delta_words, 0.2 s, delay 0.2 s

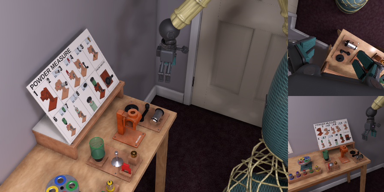R 101 1113 1275, 0 100 0, -25 0 -97, 112. Base. Camera 1320, 0 70 71, 100 0 0

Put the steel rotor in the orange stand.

R down 38 near 1 open 1 B500500500
